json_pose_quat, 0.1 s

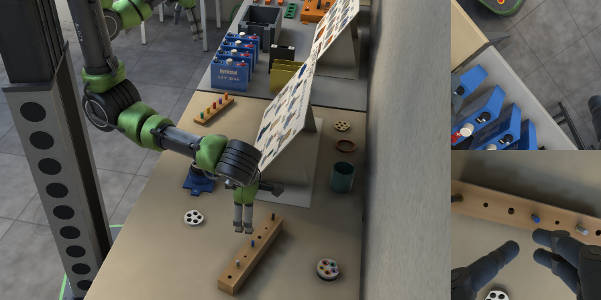R 401 -410 944, 3 -9 -100, -27 -96 8, 13, tips 0 -15 145, 12 15 147, -12 15 146. L 273 420 1042, 0 0 -100, -51 86 0, 126, tips 0 75 145, 12 -74 147, -12 -74 147. Base. Camera 302 -1180 1802, 5 77 -64, 100 -7 0
{"right": {"position": [0.401, -0.410, 0.944], "rotation": [0.043, 0.989, -0.138, 0.020], "gripper": 0.013, "thumb": [0.000, -0.015, 0.145], "index": [0.012, 0.015, 0.147], "middle": [-0.012, 0.015, 0.146]}, "left": {"position": [0.273, 0.420, 1.042], "rotation": [0.001, 0.262, -0.965, 0.000], "gripper": 0.126, "thumb": [0.000, 0.075, 0.145], "index": [0.012, -0.074, 0.147], "middle": [-0.012, -0.074, 0.147]}, "base": [0.000, 0.000, 0.000]}

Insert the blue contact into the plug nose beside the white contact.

{"right": {"position": [0.410, -0.430, 0.941], "rotation": [0.048, 0.986, -0.159, 0.019], "thumb": [0.000, -0.016, 0.145], "index": [0.012, 0.016, 0.146]}}
